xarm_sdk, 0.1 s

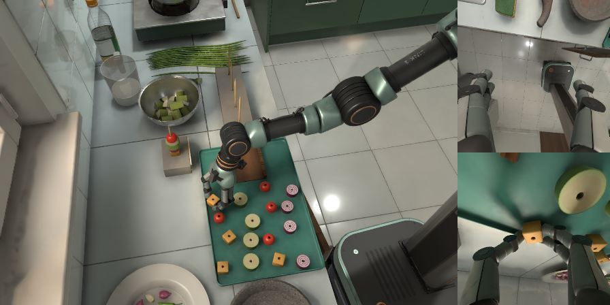R 713 -211 28, 34 17 -93, -46 89 -1, 27, tips 0 -23 145, 12 21 147, -12 22 147. L 411 362 278, 0 0 -100, 0 -100 0, 126, tips 0 75 145, 12 -74 147, -12 -74 147. Base. Camera 768 300 1014, -12 -55 -82, -97 25 -3
right.set_servo_cartesian([712.9, -210.7, 28.0, -179.7, 22.2, -152.6])
right.set_gripper_position(184)
right.move_thumb(0.0, -22.8, 145.1)
right.move_index(11.5, 20.5, 146.5)
right.move_middle(-11.5, 22.4, 146.9)
left.set_servo_cartesian([410.9, 362.4, 277.8, 180.0, 0.1, 0.0])
left.set_gripper_position(850)
left.move_thumb(0.0, 75.1, 145.4)
left.move_index(11.5, -74.1, 146.5)
left.move_middle(-11.5, -74.1, 146.5)
base.move(0.0, 0.0, 0.0)

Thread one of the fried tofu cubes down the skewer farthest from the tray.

right.set_servo_cartesian([712.5, -211.3, 37.6, -179.9, 22.0, -152.7])
right.set_gripper_position(187)
right.move_thumb(0.0, -24.4, 145.0)
right.move_index(11.5, 19.5, 146.5)
right.move_middle(-11.5, 23.0, 145.8)
left.set_servo_cartesian([411.4, 362.4, 277.7, 180.1, 0.1, 0.0])
base.move(-0.1, -0.1, 0.0)
